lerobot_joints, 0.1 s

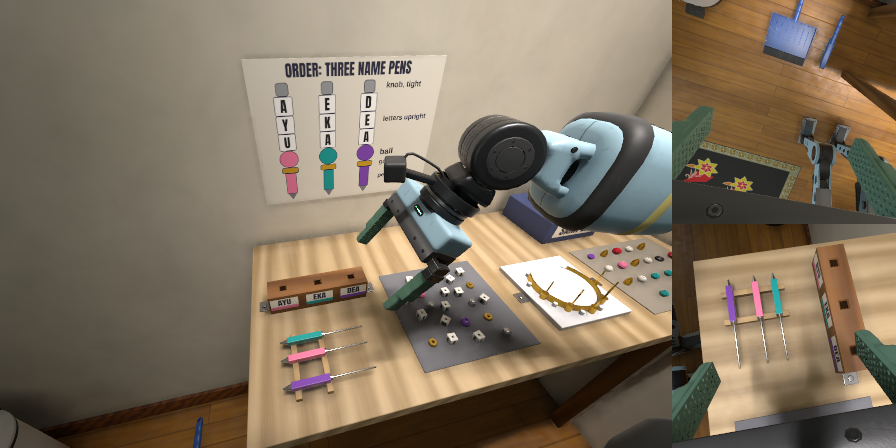R joints 127 61 -81 121 106 -67 -29, 471 -174 181, 16 52 -84, 99 -7 15, 110. L joints -1 125 43 98 119 -90 30, 489 381 245, 0 0 -100, 0 -100 0, 110. Torso joints 327. Base. Head -18 36. Camera 223 -27 463, 77 -25 -59, -31 -95 0
{"right_j1.pos": 127.0, "right_j2.pos": 61.4, "right_j3.pos": -81.4, "right_j4.pos": 120.7, "right_j5.pos": 106.1, "right_j6.pos": -67.3, "right_j7.pos": -29.3, "right_grip.pos": 100, "left_j1.pos": -1.0, "left_j2.pos": 124.9, "left_j3.pos": 43.1, "left_j4.pos": 98.2, "left_j5.pos": 118.8, "left_j6.pos": -89.7, "left_j7.pos": 30.3, "left_grip.pos": 100, "t1.pos": 326.8, "forward.pos": 0.0, "left.pos": 0.0, "turn_left.pos": 0.0, "pan.pos": -18.0, "tilt.pos": 36.1}

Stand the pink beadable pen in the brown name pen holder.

{"right_j1.pos": 126.6, "right_j2.pos": 62.0, "right_j3.pos": -81.5, "right_j4.pos": 121.0, "right_j5.pos": 109.8, "right_j6.pos": -70.9, "right_j7.pos": -28.2, "right_grip.pos": 100, "left_j1.pos": -1.0, "left_j2.pos": 124.9, "left_j3.pos": 43.1, "left_j4.pos": 98.2, "left_j5.pos": 118.8, "left_j6.pos": -89.7, "left_j7.pos": 30.3, "left_grip.pos": 100, "t1.pos": 327.0, "forward.pos": 0.0, "left.pos": 0.0, "turn_left.pos": 0.0, "pan.pos": -18.0, "tilt.pos": 36.1}
